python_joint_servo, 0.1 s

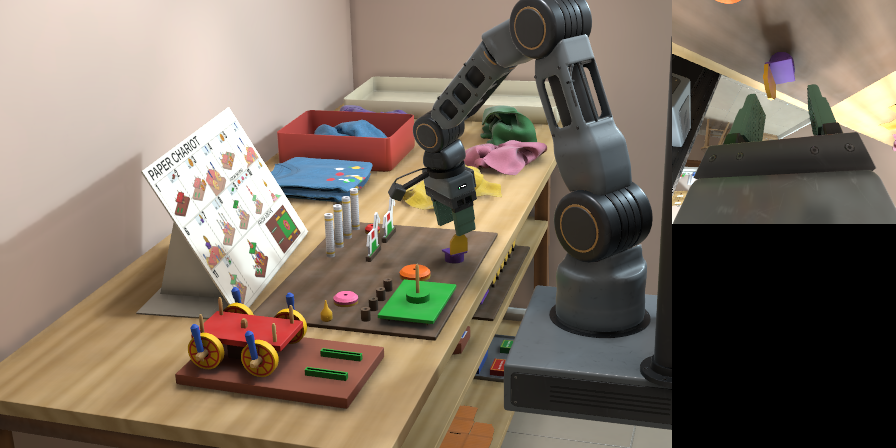R joints 34 15 121 -14 47 -69, 348 -234 84, -12 -13 -98, 70 -71 0, 54. Torso joints 408. Base. Camera -94 1675 815, 31 -88 -35, -95 -32 -5
arm.servo_j([0.595, 0.260, 2.112, -0.240, 0.815, -1.207])
arm.gripper.move(0.054)
torso.move(0.408)
base.move(0.000, 0.000, 0.000)

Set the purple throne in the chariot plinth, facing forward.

arm.servo_j([0.592, 0.305, 2.123, -0.255, 0.759, -1.200])
base.move(0.000, 0.000, -0.001)
